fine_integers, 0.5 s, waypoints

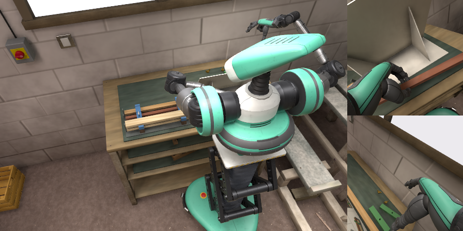R 546 -270 351, 15 27 -95, 89 38 25, 96, tips 15 -12 123, 24 105 124, 6 106 125, -10 40 66, -21 39 60. L 277 -97 79, -2 -20 -98, -100 8 1, 15, tips 15 -33 124, 24 -63 125, 6 -63 125, -10 -42 56, -22 -42 51. Base. Camera -578 442 1141, 64 -12 -76, -23 -97 -4
54633,-27017,35129,-16617,-25947,-4946,9600,1509,-1228,12299,2391,10539,12435,590,10632,12533,-992,4011,6607,-2120,3885,5984,27672,-9690,7914,20262,-21867,1956,1463,1492,-3302,12354,2351,-6265,12486,597,-6264,12475,-1032,-4191,5597,-2190,-4181,5091,0,0,0

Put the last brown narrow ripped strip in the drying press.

54570,-27055,35209,-16734,-25976,-4996,9600,1492,-1200,12307,2312,10563,12425,594,10632,12533,-996,4017,6584,-2142,3933,6002,29043,-3849,18914,21210,-21393,303,56,1690,-5342,11564,2237,-5244,12166,573,-5318,12075,-1035,-4246,5553,-2139,-4151,5085,-40,-23,-1
